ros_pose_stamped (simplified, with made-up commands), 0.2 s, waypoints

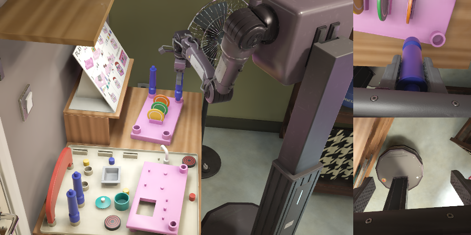R 410 -171 1220, 0 0 -100, 0 -100 0, 110. L 513 142 958, -2 1 -100, 78 -62 -2, 31. Base. Camera -754 1027 1995, 64 -45 -63, -53 -85 7
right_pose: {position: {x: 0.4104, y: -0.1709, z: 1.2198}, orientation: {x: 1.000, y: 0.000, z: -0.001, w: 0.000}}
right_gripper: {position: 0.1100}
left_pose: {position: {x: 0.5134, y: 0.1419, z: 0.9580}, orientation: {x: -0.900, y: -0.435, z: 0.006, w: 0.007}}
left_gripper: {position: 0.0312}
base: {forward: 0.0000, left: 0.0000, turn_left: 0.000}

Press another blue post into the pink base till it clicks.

right_pose: {position: {x: 0.4103, y: -0.1708, z: 1.2198}, orientation: {x: 1.000, y: 0.000, z: -0.002, w: 0.000}}
left_pose: {position: {x: 0.5465, y: 0.1104, z: 0.9492}, orientation: {x: -0.915, y: -0.403, z: 0.002, w: 0.000}}
left_gripper: {position: 0.0200}
base: {forward: 0.0001, left: 0.0000, turn_left: -0.001}
